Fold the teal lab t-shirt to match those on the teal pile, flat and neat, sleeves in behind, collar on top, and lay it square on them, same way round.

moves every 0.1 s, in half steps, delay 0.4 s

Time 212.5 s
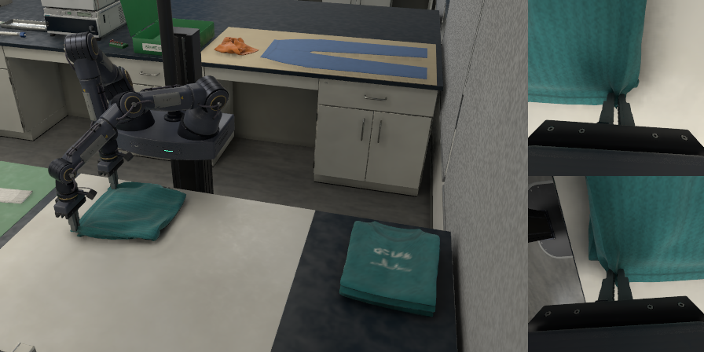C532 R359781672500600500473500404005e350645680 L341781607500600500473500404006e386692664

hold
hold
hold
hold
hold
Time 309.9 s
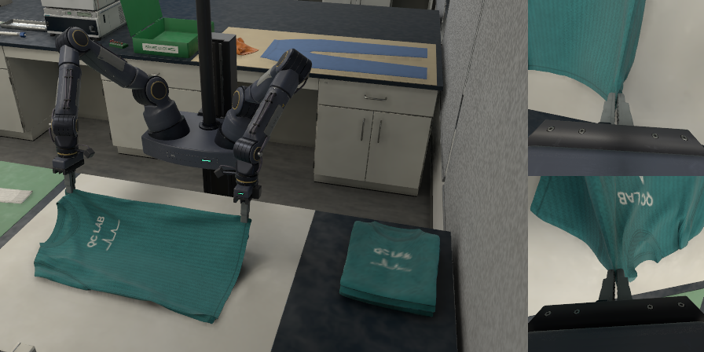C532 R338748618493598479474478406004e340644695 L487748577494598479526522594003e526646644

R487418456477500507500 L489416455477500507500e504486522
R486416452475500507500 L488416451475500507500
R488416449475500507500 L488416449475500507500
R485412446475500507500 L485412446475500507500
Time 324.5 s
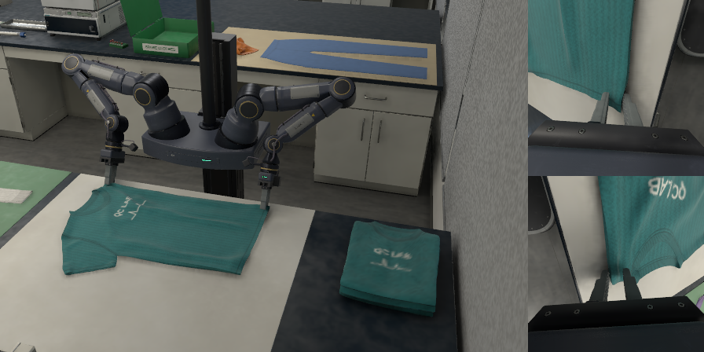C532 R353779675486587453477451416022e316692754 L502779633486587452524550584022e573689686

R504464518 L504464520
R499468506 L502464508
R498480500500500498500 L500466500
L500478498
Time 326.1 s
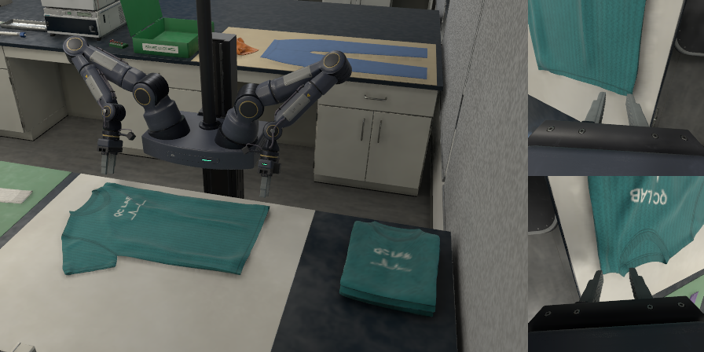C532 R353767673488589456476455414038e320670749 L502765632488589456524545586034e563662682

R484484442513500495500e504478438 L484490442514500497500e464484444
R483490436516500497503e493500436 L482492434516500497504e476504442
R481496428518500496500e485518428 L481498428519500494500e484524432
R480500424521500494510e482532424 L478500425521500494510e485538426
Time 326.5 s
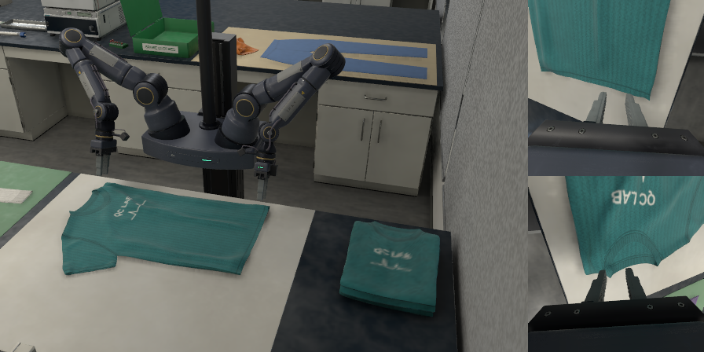C532 R350762663489592463475462411031e322659735 L499762621490593463525538589031e554653670

R480504420523500493500e482544420 L478504423524500495500e484550422
R480506420523500493510e485550415 L478504421524500495504e480558420
R480506420521500494500e493552414 L478506421521500494500e471558420
R480508422519500494500e499550416 L476508425519500494500e464556424
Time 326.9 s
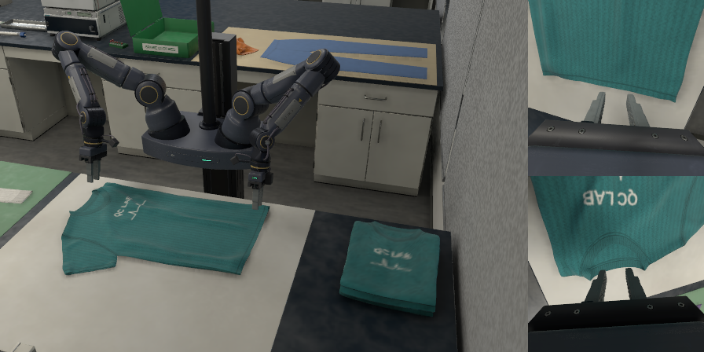C532 R346761648493597476474475407035e320662720 L495761606494597476526525593041e550657656

R479512429516500497500e505546423 L479512429515500495500e462552432
R480514435510500498500e508544431 L480514431509500496500e459548441
R483520436506500499500e510546437 L482520434505500497500
R484526442506500499500 L484526440506500499500
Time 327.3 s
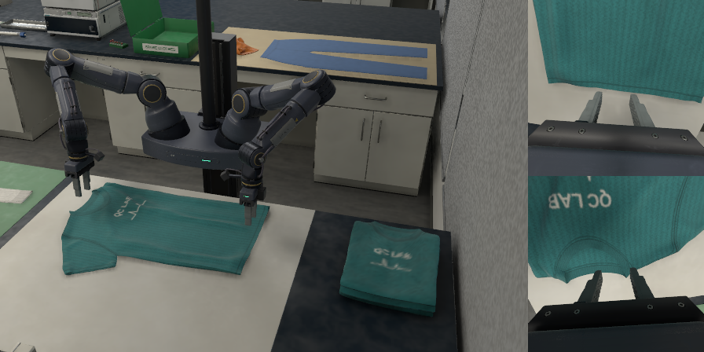C532 R341763630498600492474492404045e317673702 L490763589498600493527507596045e544669640

R486530454 L486530454
R492530469 L491532467
R494530481 L494530481500500498500
R496530491500500500500 L496530491
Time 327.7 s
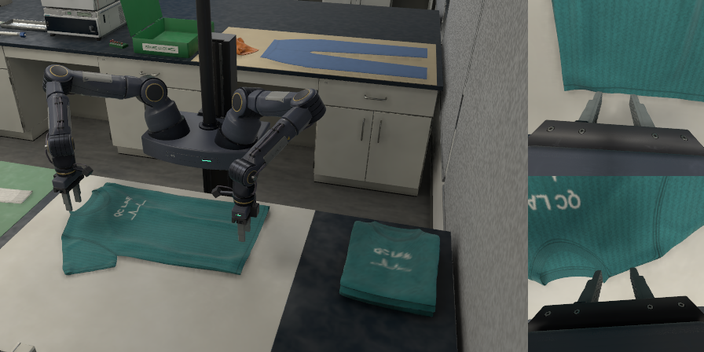C532 R337767616500600500474500403045e319682688 L485767574500600500527500596045e535679628

R497532496 L499530496
R500530498 L500530498
R502518500 L500518500
hold
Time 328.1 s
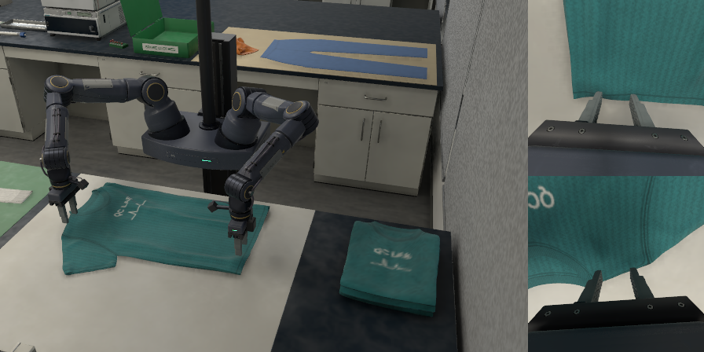C532 R336774611500600500474500403045e321688683 L484774569501600501527499596045e531685624

R500498502
hold
hold
hold
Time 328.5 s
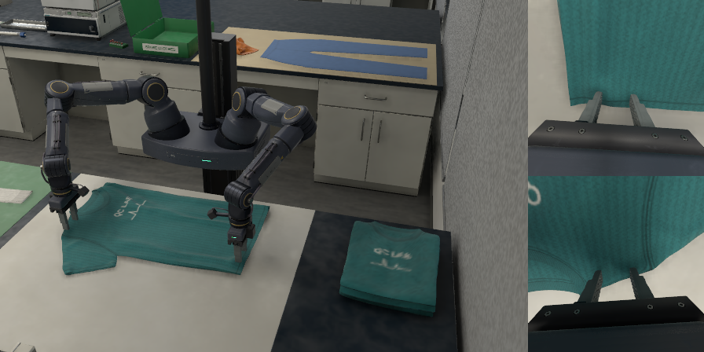C532 R336779611500600500474500403045e321690682 L484779569501600501527499596045e530688623

hold
R500496502
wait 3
R505500503
R511502502 L501502504
R513504502 L501504504
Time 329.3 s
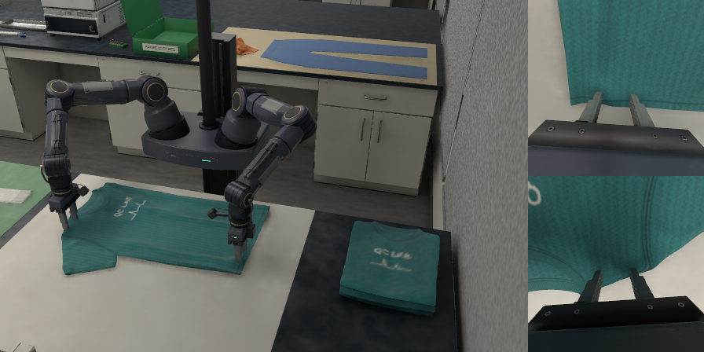C532 R336778611500600500474500404045e321690682 L484779569501600501527499596045e530688623

R509506502 L501506504
R502506502 L500506502
R500504502 L500504502
R500504502 L500504502
R500506502 L500504502
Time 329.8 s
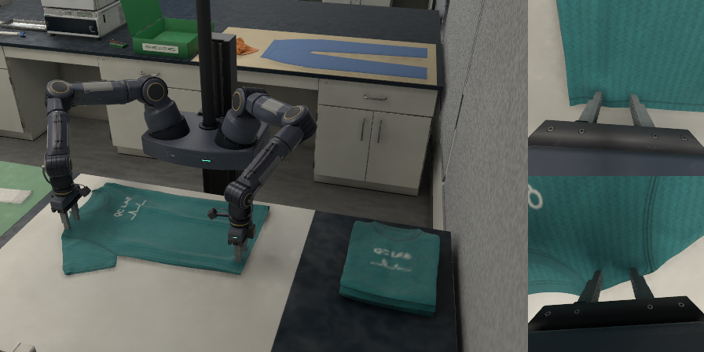C532 R338779611500600500474500403045e321690681 L484779569501600501527499596045e530688623

R500506502 L500506502
R500504502 L500506502
R500504502
R500506502 L502502502
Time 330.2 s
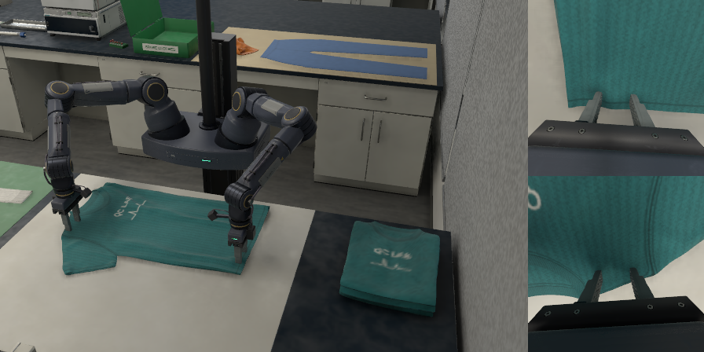C532 R338781611500600500474500403045e321691681 L484781569501600501527499596045e530689623

R502506502 L502504502
R502506502
L500504502
hold
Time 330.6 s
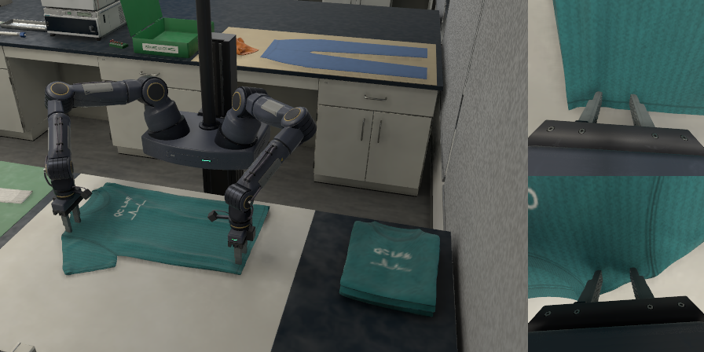C532 R338782611500600500474500404045e321692681 L484781569501600500527500596045e530689623

hold
hold
R500504502 L500506502
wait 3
R502504502500500500495 L503504504502500500496
hold
hold
R500506502
L501506504
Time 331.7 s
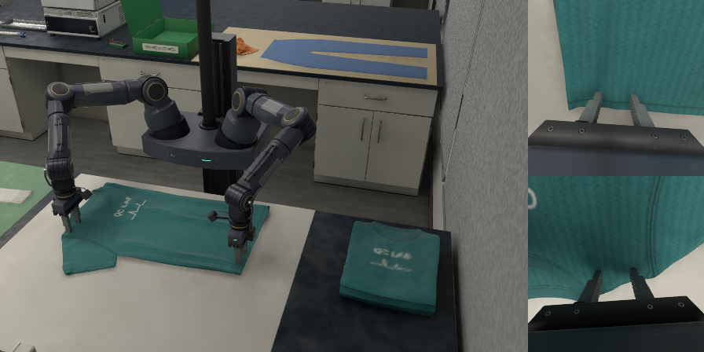C532 R338782611500600500474500404045e322692681 L484781569500600500527500596045e530689623

R500504502
R501504504500500500495 L501504504502500500494
R501504506 L504504507
R502504508500500500495 L504506509502500500495
R502504510 L504506511
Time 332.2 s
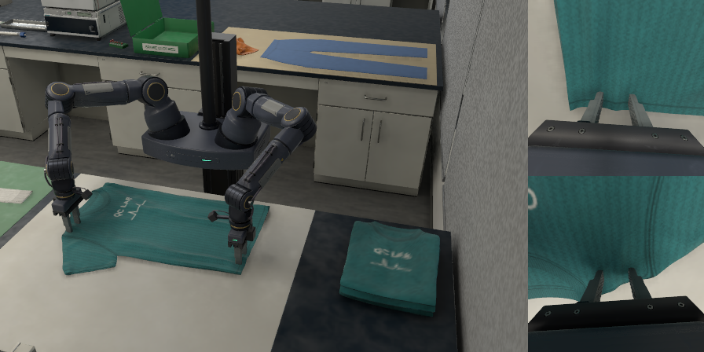C532 R338782611500600500474500404040e322692681 L484782569500600500527500596041e530689623

R502506510500500500495 L504504511502500500495
R502504510 L504504511
R502504510502500500495 L502506510502500500495
R502506510 L502504510
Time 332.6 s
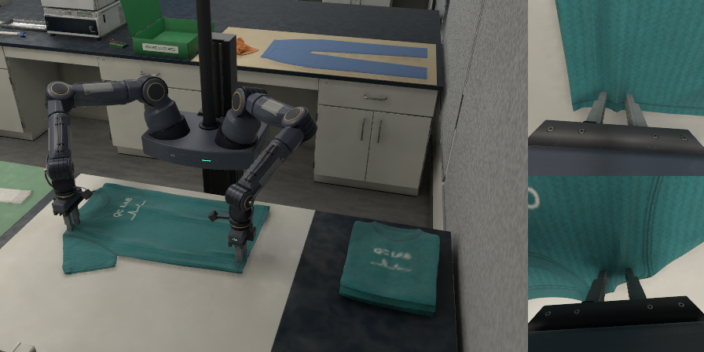C532 R338782611500600500474500403031e321691681 L484782569500600500527500596030e531689623

R502504510500500500495 L504504509502500500495
R502504512 L504506509
L504506509
R499506506
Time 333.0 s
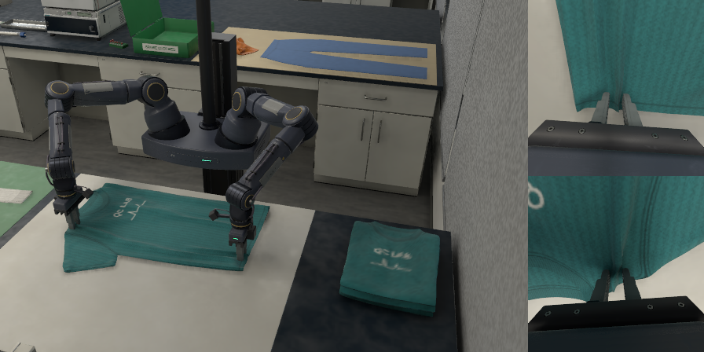C532 R338782612500600500474500403021e321691682 L484782571500600500527500596021e531688623

hold
hold
R500506508502500500492 L504506509502498498492
R500506512502500500492 L504506511502498498492
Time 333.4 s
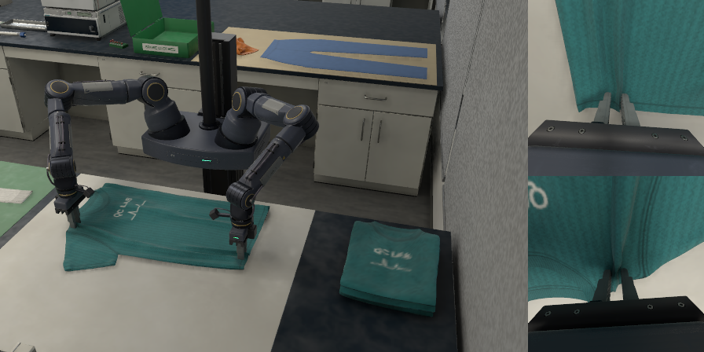C532 R339782613500600500474500403016e321690683 L484782572500600500527500596016e532688624

R501506514500502502492 L505506513502500500492
R503506514 L505506513502500500495
R502506512502500500500 L504506511
R502506508502500500495 L504506509
hold
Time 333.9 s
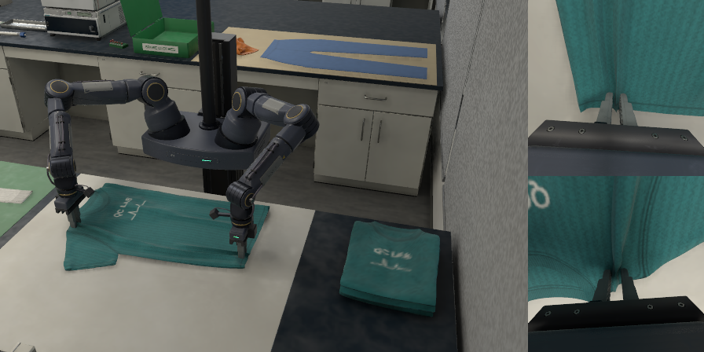C532 R339782614500600500473500404016e320690683 L485782573500600500527500596007e532687624

hold
hold
hold
L501504506502500500490
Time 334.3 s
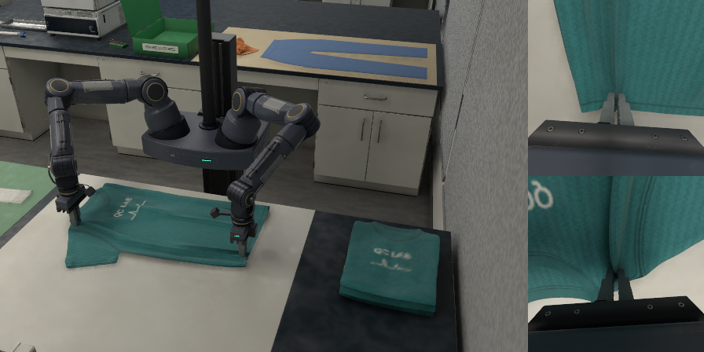C532 R339782615500600500473500404007e320689684 L485782574500600500527500596005e533687625

hold
hold
hold
hold
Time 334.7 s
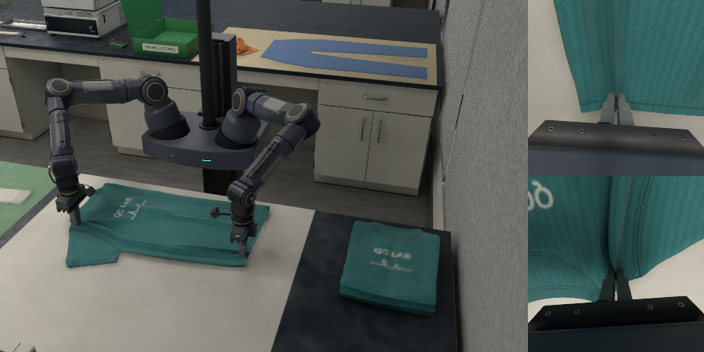C532 R339782615500600500473500404004e320689684 L485782574500600500527500596004e533687625

R500494510 L504496509
R501484516 L507486515
R502476518 L508478517
R502470520 L508472519
R505468524 L507470523
R506468527 L508468527
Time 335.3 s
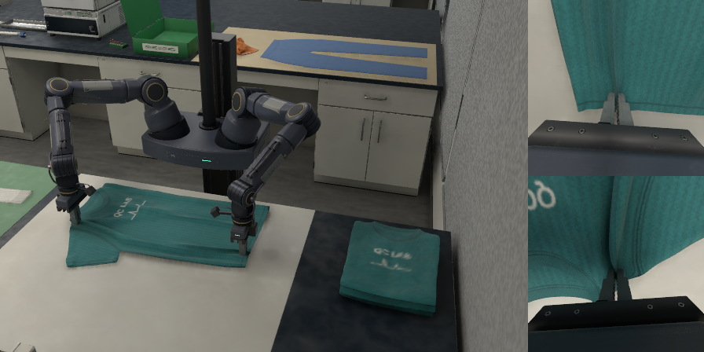C532 R339781616500600500473500404004e320689684 L486781575500600500527500596004e533686625

R508464531e495474526 L508464531
R510460537e496472529 L510462537
R511458543e497466535 L513458544
R514456546e499462537 L514454548
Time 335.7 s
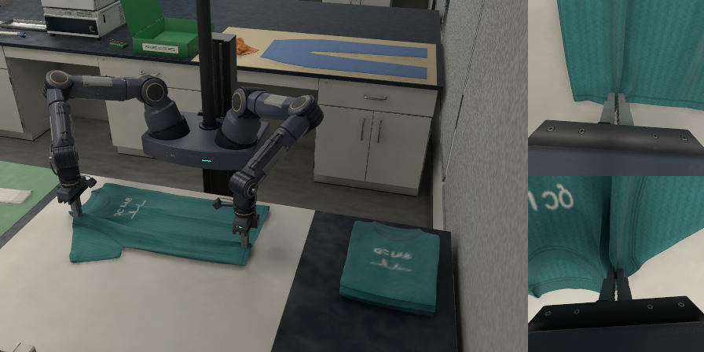C532 R340774621500600500473500404004e319682689 L487774580500600500527500596004e536679629

R515452552e503456542 L515450552e520458539
R516448556e506450548 L516448556e519454543
R516446558e508450549 L516446556e514450548
R516444556 L514444556e511448553
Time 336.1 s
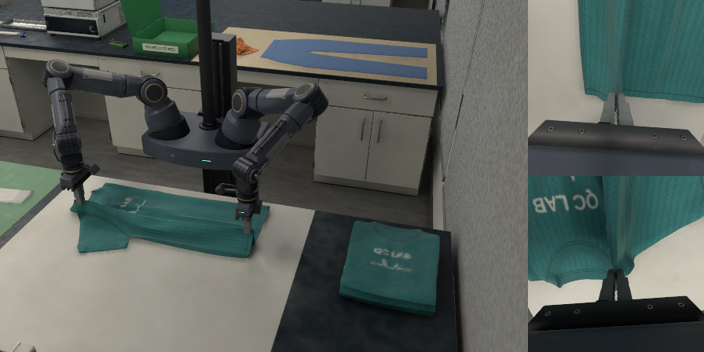C532 R343766630500600500473500404004e319674697 L490766588500600500527500596004e540671636

R514444556 L514444556e508448558
R514442558 L516442558e502446561
R516444556 L516444556e499446564
R515444554 L515444554e493448565
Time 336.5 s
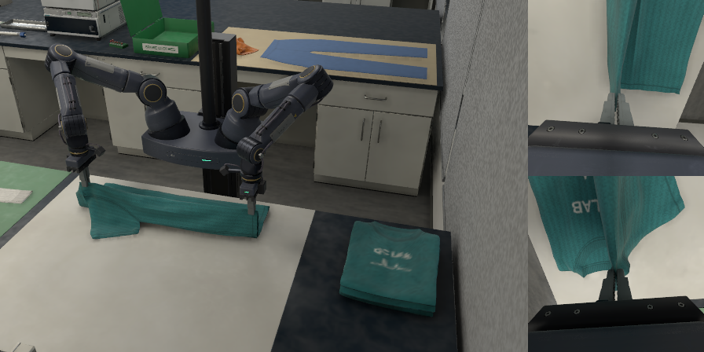C532 R346754642499600500473500404004e321663708 L493754600500600500527500596004e544659647

R512448551 L514448550e489450566
R512452547 L514452546e483452565
R511458543 L513456542e476454564
R510460541 L510460541e470454561
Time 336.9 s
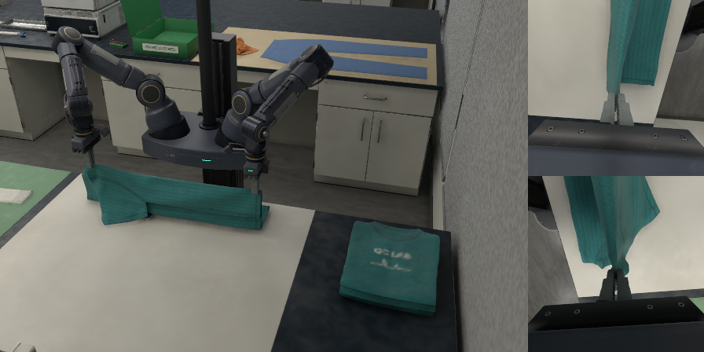C532 R349742653499600500473500404004e327651721 L496742611500600500527500596004e544647662

R510464537 L510466537e465456556
R508470531 L508468531e456458554
R508474529 L508472529e453462550
R508476527 L507476525e466474542
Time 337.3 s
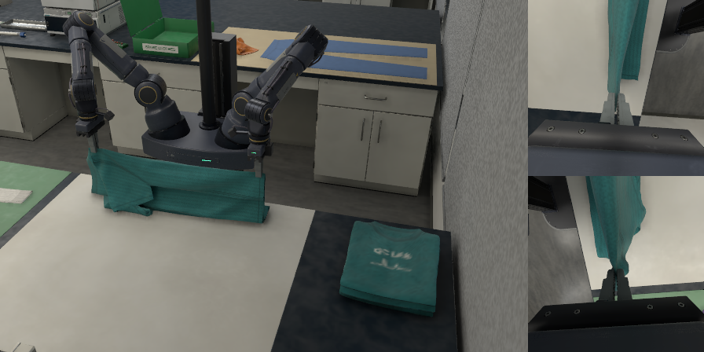C532 R352733662500600500473500404004e337641732 L499733621500600500527500596004e539636676

R507478523 L507480523e494494532
R504480520 L506482521e518508527
R503486516e508500517 L507486515e516508519
Re509496504 Le506502507
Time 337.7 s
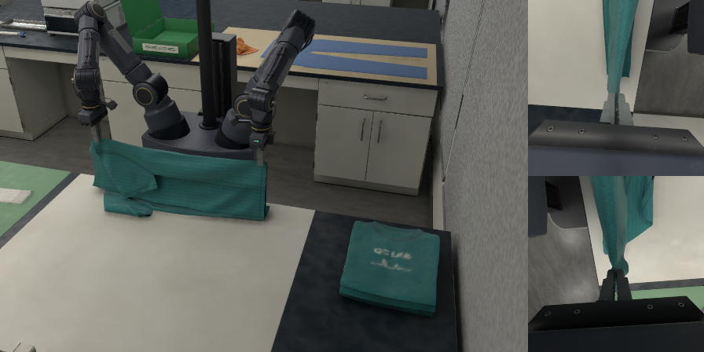C532 R353727668500600500473500404004e345635739 L500727626500600500527500596004e530629687

L500498502500500498500
hold
hold
hold
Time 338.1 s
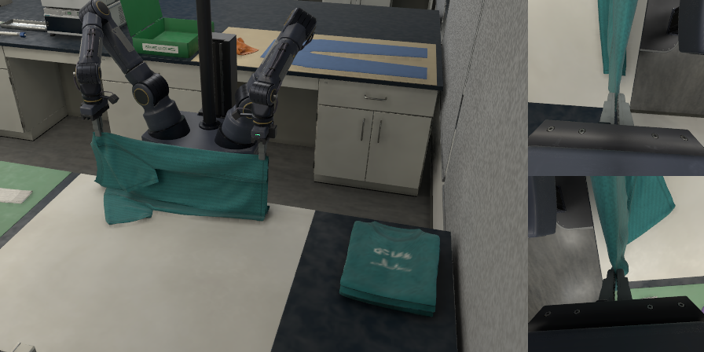C532 R354724671500600500473500404004e346635743 L501724629500600501527499596004e533630691

hold
hold
hold
hold
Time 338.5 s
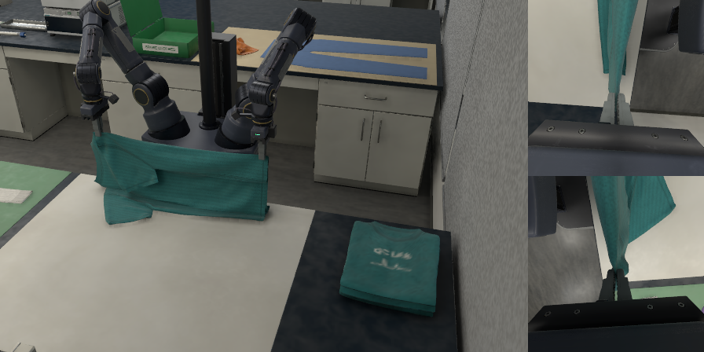C532 R354724671500600500473500404004e346635743 L501724629501600500527499596004e533630691

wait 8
R499506494502500500500 L497510496504500501500e468484484
R497512486504500499500 L496514489504500499500e442472475
R497514484504500499500 L496510482502500500500e461482477
R498512488504500499500 L499508486502500500500e491498477
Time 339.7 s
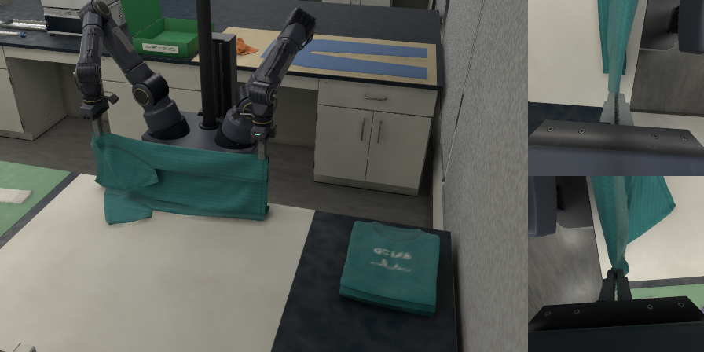C532 R354724671500600500473500404004e346635743 L501724629501600500527500596004e533630691

R498510490e493500477 L500510490504500499500e505506473
R495512485504500499500e480510473 L497516486504500497500e519516461
R494518481506502499500 L494520481505500497500e537528450
R493524477506500499500 L493524477508500498500
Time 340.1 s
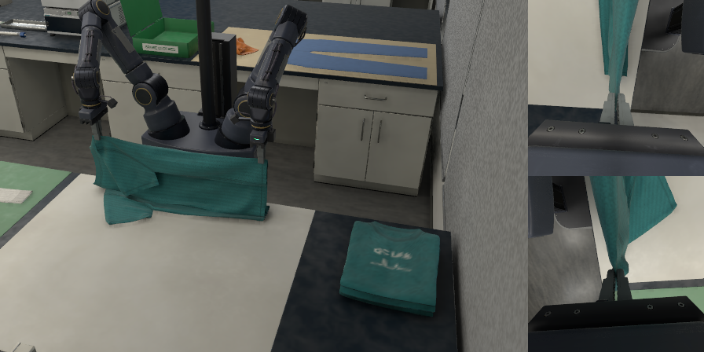C532 R353727668501600504473504404004e347633736 L500727626501600503527497596004e526626686

R493526475508500498500 L493526475508500498500
R492528471508500498500 L494530473507500496500
R491534467510500498500 L492534469509500496500
R491538467510500498500 L491536465510500498500
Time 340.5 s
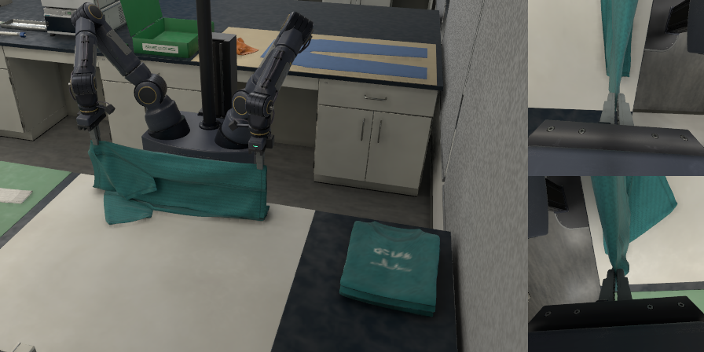C532 R352731664502600507473507404004e339638729 L499731622502600507527492596004e532632675

R493540465511500496500 L490540463512500498500
R490542461511500496500 L490542461511500496500
R488544460512500498500 L488544460511500496500
R490546459512500498500 L488546460511500496500
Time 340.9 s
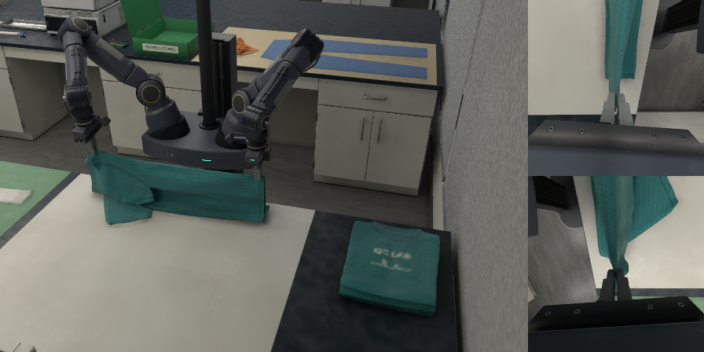C532 R350737658503599513473514405004e331645721 L497737616504599513526486595004e537639664

R489546457512500498500 L489548457512500498500
R487546456512500498500e488566433 L489548455514500497500
R487546456514500497500 L489546455513500495500
R489546457514500497500 L487546458511500496500
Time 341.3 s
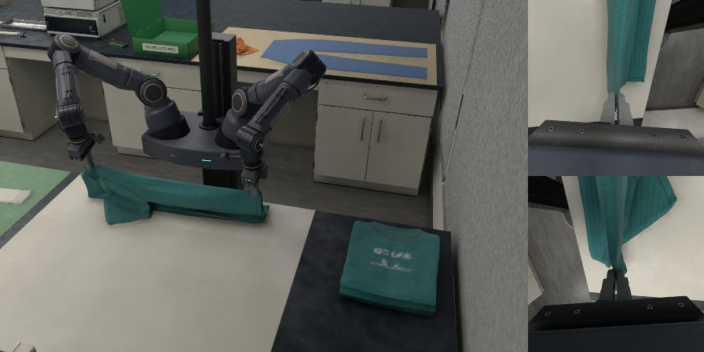C532 R348748648506597523473524407004e323660703 L495748606507597523526476594004e537655644

R489546457512500498500 L488546460511500496500e471568447
R490542459512500498500 L490542461512500498500
R490542461512500498500 L490540461512500498500
R490538463510500498500 L490538463509500496500
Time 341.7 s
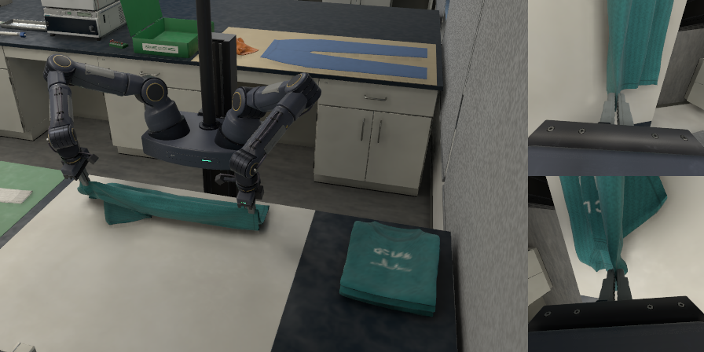C532 R345759638509594533474534410004e322674689 L492759596510594533525466591004e531668630

R489536466508500498500 L490536463509500496500
R491530467508500498500 L491530467508500498500
R492526471506500499500 L492526471506500499500
R492522473506498499500 L493522475504500497500
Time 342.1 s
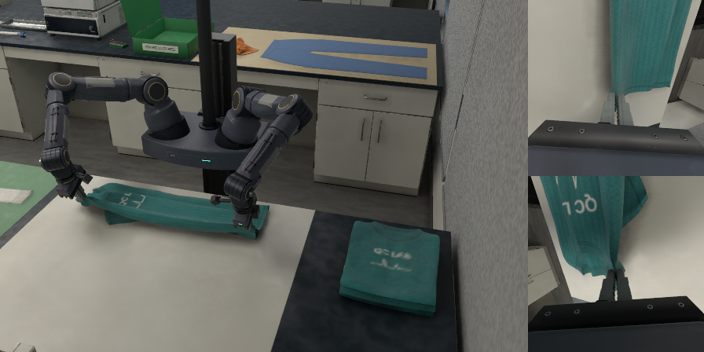C532 R342768629511590541475543413004e325685677 L489768587512590541524457587004e524681621

R493520475 L493520475504500497500
R495518476504500499500 L493518477504500499500
R494514479 L496516478504500499500
R494512483504500499500 L496512480
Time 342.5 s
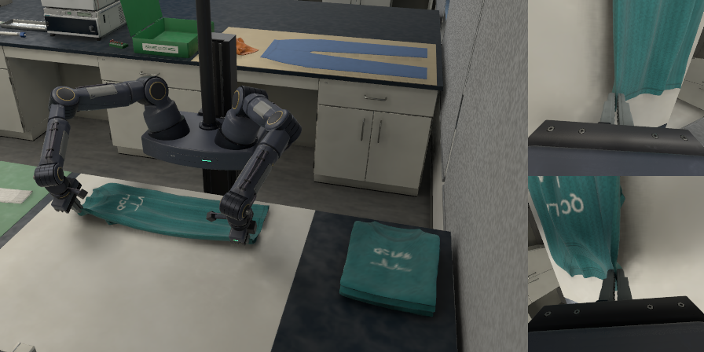C532 R340774622512588546476547415004e330693668 L487774580513588545523453585004e515691616

R497512484 L495512485502500500500
R498508490502500500500 L496508491
hold
hold
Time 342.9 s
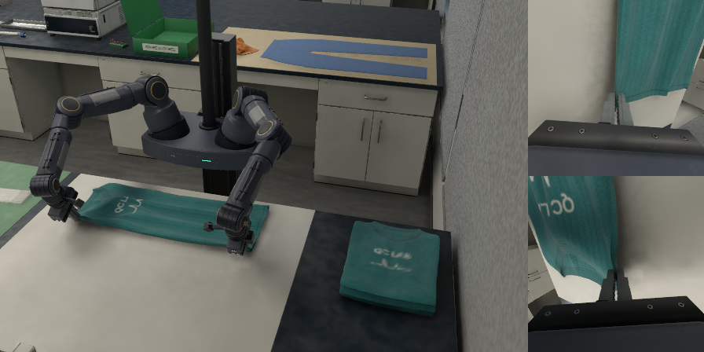C532 R339778617513587548476550417004e335699663 L486778575514587548523450584004e508698614

hold
hold
hold
R500498500 L500496498
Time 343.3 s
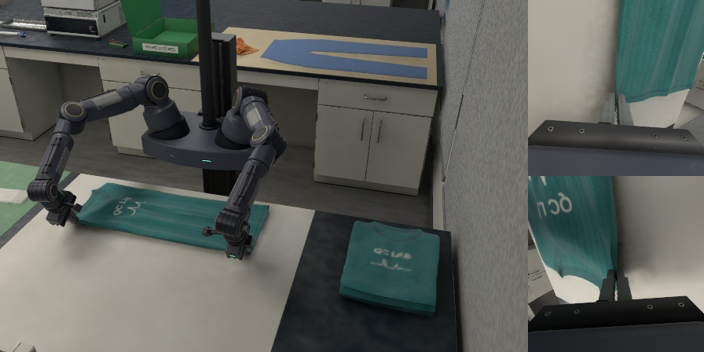C532 R338779615513586549476550417004e337701661 L486779573514586548523450583004e506700613

R497496496 L499492494500502500500
R496496493 L498492490
R496496489 L497492486
R495498485 L497496484
R495500485 L497498484
R498502488 L496500489
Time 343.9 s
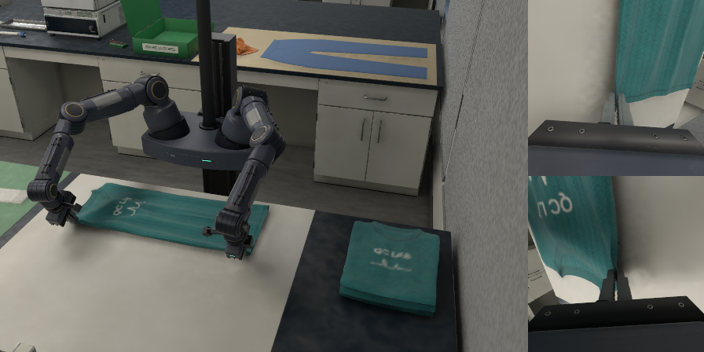C532 R338779615513586549476550417004e338702660 L485778572514587548523450583004e504700613

R498500492 L496500493
R500500498 L500500498
hold
hold
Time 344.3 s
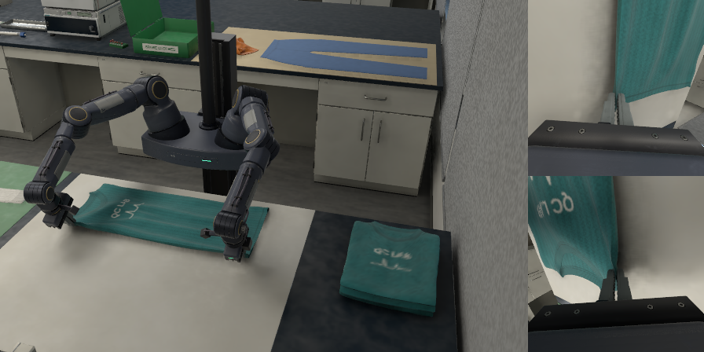C532 R337779611513586549476550417004e343705656 L484778568514586548523450583004e498704612

hold
R500496502500500500518 L500496502500500500518
R500494500 L500494500
hold
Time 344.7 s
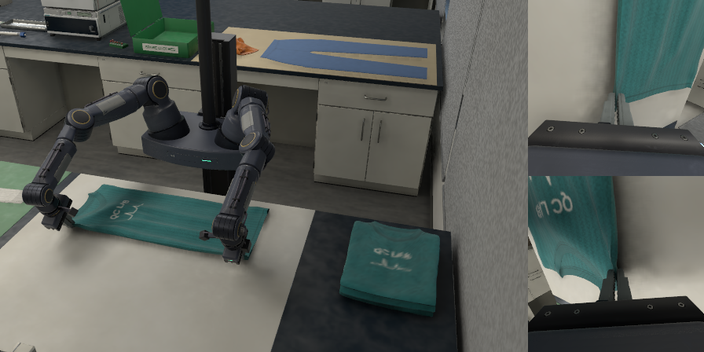C532 R337779610513586549476550417004e344705655 L484778567514587548523450583004e497705612

hold
hold
hold
hold
hold
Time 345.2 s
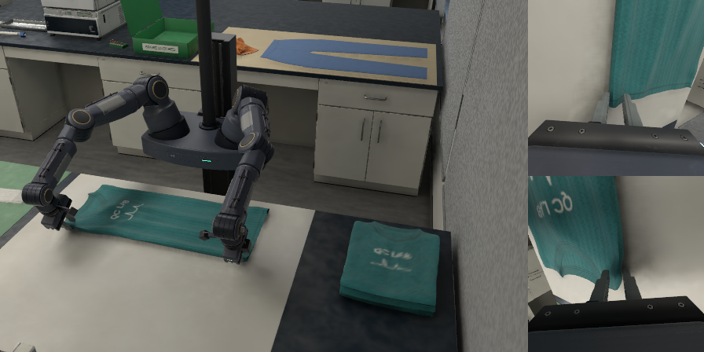C532 R336778610513586549476550417022e344705655 L484777567514586548523450583022e496705612

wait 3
R501498504 L501498506
hold
R501498504 L501498504
hold
hold
R500492498494500501500 L500492498496500501500
R499486494490500502500 L498486492490500502500
